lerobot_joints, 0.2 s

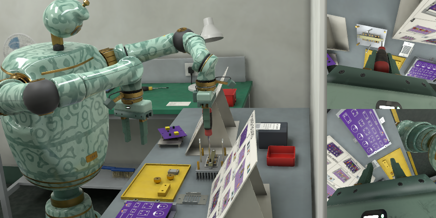R joints 108 28 -92 110 -115 109 -43, 417 -83 245, -1 0 -100, -100 1 1, 50. L joints 112 40 -108 96 132 -100 101, 504 217 208, -2 2 -100, 31 -95 -2, 29. Torso joints 335. Base. Camera 1280 -1210 754, -53 80 -29, 84 53 -8
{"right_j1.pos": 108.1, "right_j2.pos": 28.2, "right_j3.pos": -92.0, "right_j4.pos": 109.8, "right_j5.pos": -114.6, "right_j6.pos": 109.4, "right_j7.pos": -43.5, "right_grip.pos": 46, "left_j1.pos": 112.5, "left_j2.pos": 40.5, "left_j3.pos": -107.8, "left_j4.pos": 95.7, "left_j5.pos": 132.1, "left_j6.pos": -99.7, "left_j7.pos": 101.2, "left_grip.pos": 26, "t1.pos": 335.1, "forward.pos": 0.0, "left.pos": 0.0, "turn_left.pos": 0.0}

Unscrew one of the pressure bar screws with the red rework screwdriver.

{"right_j1.pos": 108.1, "right_j2.pos": 28.1, "right_j3.pos": -92.0, "right_j4.pos": 109.7, "right_j5.pos": -114.6, "right_j6.pos": 109.4, "right_j7.pos": -43.6, "right_grip.pos": 46, "left_j1.pos": 116.1, "left_j2.pos": 39.6, "left_j3.pos": -113.4, "left_j4.pos": 95.5, "left_j5.pos": 133.5, "left_j6.pos": -94.8, "left_j7.pos": 126.8, "left_grip.pos": 18, "t1.pos": 334.9, "forward.pos": 0.0, "left.pos": -0.1, "turn_left.pos": 0.0}
